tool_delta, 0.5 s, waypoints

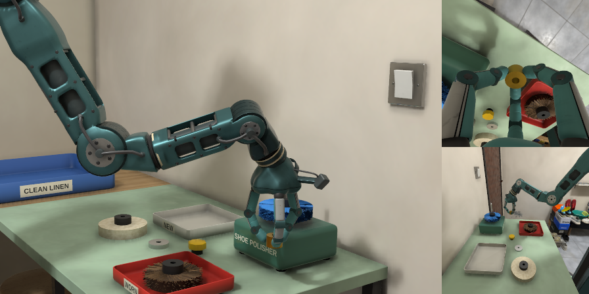R 109 379 1167, 1 100 0, -82 1 -57, 24, tips 0 -20 151, 18 10 151, -17 10 151. Base. Camera 479, 0 17 99, 100 -1 0

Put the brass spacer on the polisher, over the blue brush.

R479475389499499497485t500524486i470482479m530483479 B500500500
